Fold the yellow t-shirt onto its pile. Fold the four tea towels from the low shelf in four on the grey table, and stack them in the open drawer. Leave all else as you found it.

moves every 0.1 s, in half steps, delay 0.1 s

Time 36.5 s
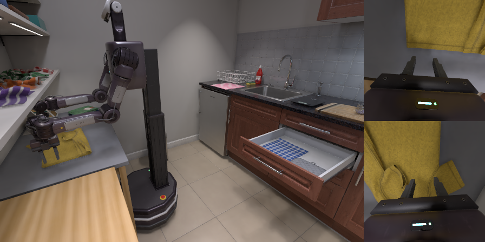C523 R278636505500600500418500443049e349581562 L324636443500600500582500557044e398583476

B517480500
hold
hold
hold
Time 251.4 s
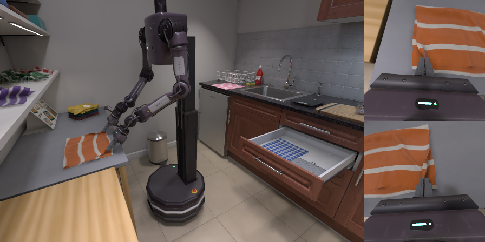C523 R354641535438570465454504589002e429553617 L387641472436571470454496589002e499556490

R502498500
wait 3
R503500503 L504500501
R505500503 L508500502
R507500506 L510500501
R509500506 L510500501
R509500506 L510500501
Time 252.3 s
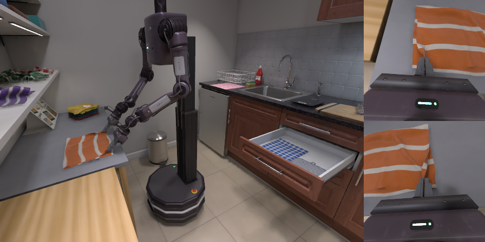C523 R355641536438570465454504589002e429553618 L388641472436571470454496589002e500556490

R505500505500500500510 L508500500500500500510
R500500506500500500509 L507500496500500500509
R498498510500500500520 L506500493500500500520
R497498512 L506498491
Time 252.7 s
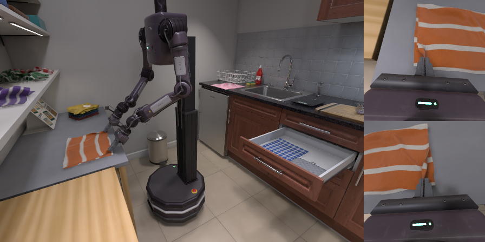C523 R356641537438571465454504589004e430552619 L390641472436571470454496589002e501555490

R495498511500500500521 L506498491500500500528
R495498511 L506498493
R497498512500500500521 L506498493500500500518
R497500512 L506500491
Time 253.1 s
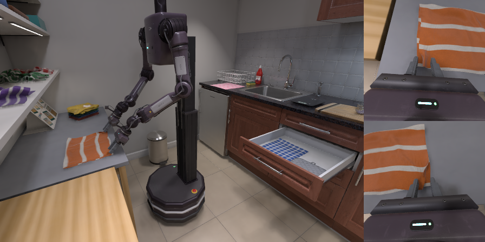C523 R354641539438571465454504589033e429552621 L391641470436571469454497589033e502555489

R495500511 L506500491
R498500510
R498500508 L502498499
R498500510 L502496500
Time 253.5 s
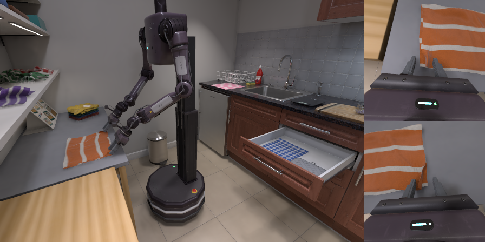C523 R353641542438571465454504589044e429551622 L391641468436571470454497589044e503555488

R494500515 L502494500
R494500517e489494510 L502492500
R493500521 L502490500
R490498522 L502486500
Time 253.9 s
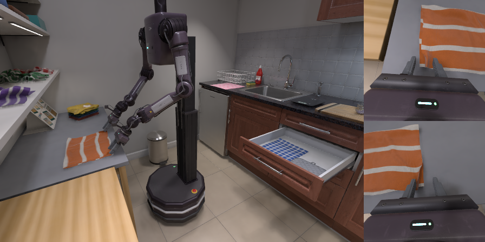C523 R352642544439571465454504589044e428551624 L392640468436571470454497589044e504555488

R491496520 L502482500
R491496518 L502478499
R494496517 L500476498
R497490512 L500476500
